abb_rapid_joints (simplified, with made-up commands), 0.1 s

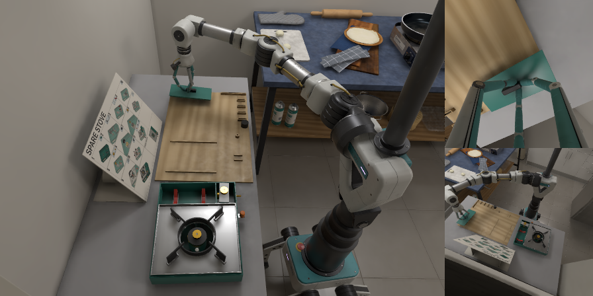R joints 109 70 -98 40 -89 93 -141, 558 -704 60, 0 0 -100, 36 -93 0, 10, tips 0 -12 198, 8 5 198, -11 6 199. Torso joints 227. Base. Camera 592 474 963, -12 -65 -75, -99 14 4
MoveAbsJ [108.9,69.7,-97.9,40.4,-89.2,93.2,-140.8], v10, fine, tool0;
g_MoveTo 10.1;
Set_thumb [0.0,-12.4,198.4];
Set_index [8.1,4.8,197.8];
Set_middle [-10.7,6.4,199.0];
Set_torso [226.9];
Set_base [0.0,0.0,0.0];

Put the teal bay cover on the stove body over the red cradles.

MoveAbsJ [110.3,70.1,-97.7,43.1,-89.9,94.4,-138.6], v150, fine, tool0;
g_MoveTo 0.0;
Set_thumb [0.0,-0.5,194.6];
Set_index [-2.9,-0.8,193.7];
Set_middle [4.6,-6.2,191.9];
Set_base [0.0,-0.1,0.0];
